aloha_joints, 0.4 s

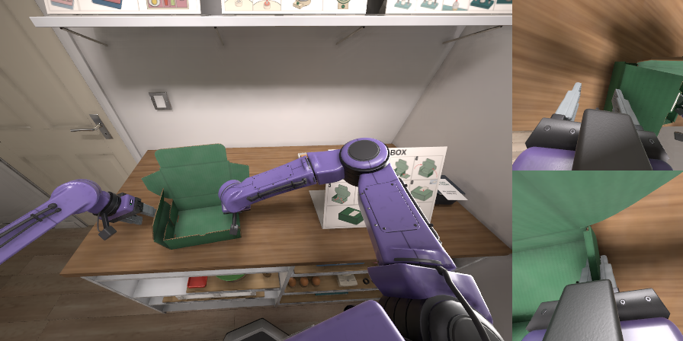R joints 104 26 61 106 -87 -76 115, 526 -76 27, 40 -6 -92, -14 -99 1, 13. L joints 89 61 87 97 -58 -77 50, 558 237 82, 18 -36 -92, -12 -93 34, 59. Torso joints 747. Base. Head -18 43. Camera 127 -26 608, 70 -23 -68, -31 -95 0
[1.545, 1.066, 1.521, 1.699, -1.014, -1.341, 0.870, 0.63, 1.822, 0.452, 1.063, 1.845, -1.527, -1.333, 2.012, 0.14, 0.747, 0.000, 0.000, 0.000, -0.316, 0.749]

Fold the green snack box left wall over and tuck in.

[1.554, 1.038, 1.492, 1.855, -1.278, -1.099, 1.056, 0.63, 1.807, 0.441, 1.058, 1.827, -1.535, -1.327, 2.001, 0.00, 0.746, 0.000, 0.000, 0.000, -0.315, 0.749]
